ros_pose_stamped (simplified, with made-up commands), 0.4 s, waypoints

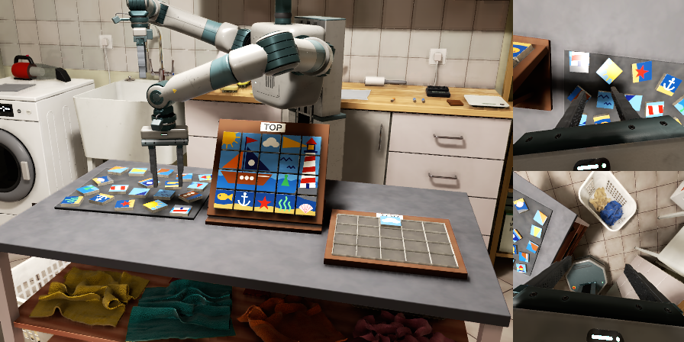R 509 -279 301, 0 0 -100, -35 -94 0, 128. L 649 301 71, 0 1 -100, 90 -44 0, 60. Base. Camera 1128 1608 610, -48 -81 -35, -86 51 0
right_pose: {position: {x: 0.5086, y: -0.2788, z: 0.3008}, orientation: {x: -0.984, y: 0.180, z: 0.002, w: 0.000}}
right_gripper: {position: 0.1280}
left_pose: {position: {x: 0.6487, y: 0.3012, z: 0.0709}, orientation: {x: -0.847, y: -0.531, z: -0.002, w: 0.002}}
left_gripper: {position: 0.0602}
base: {forward: 0.0000, left: 0.0000, turn_left: 0.000}

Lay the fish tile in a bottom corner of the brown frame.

right_pose: {position: {x: 0.5087, y: -0.2793, z: 0.3005}, orientation: {x: -0.984, y: 0.180, z: 0.002, w: 0.001}}
left_pose: {position: {x: 0.5959, y: 0.2005, z: 0.0545}, orientation: {x: -0.833, y: -0.553, z: 0.002, w: -0.001}}
base: {forward: 0.0000, left: -0.0001, turn_left: 0.000}
